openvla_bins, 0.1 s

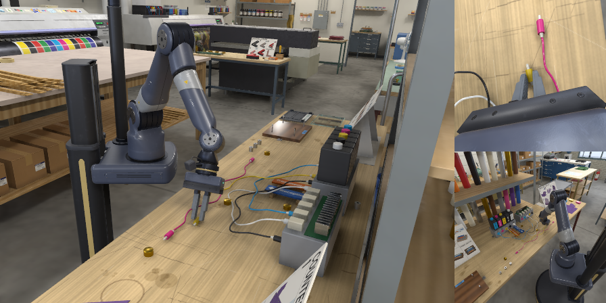R -85 187 1059, -18 98 -12, -96 -14 25, 13. Base. Camera 585, 4 -93 -37

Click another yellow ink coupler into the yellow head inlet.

129 126 127 128 127 127 1 128 128 128
